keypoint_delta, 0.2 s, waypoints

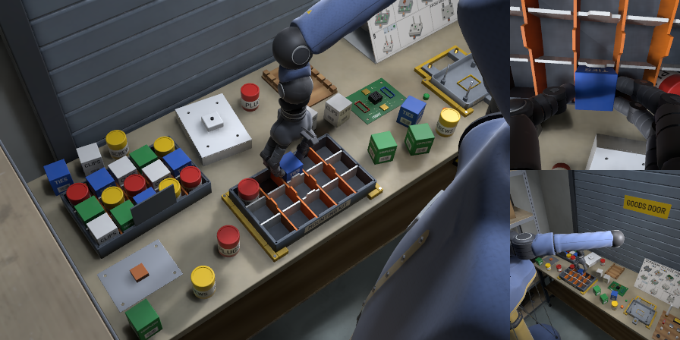R 92 1185 942, -1 100 0, -81 -1 -58, 50, tips 0 -36 176, 15 36 178, -15 36 178. Base. Camera 1268, 0 79 61, 100 0 0

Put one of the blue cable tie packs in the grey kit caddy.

R500505499487499492511499510t500509498i500493499m500493499 B500500500
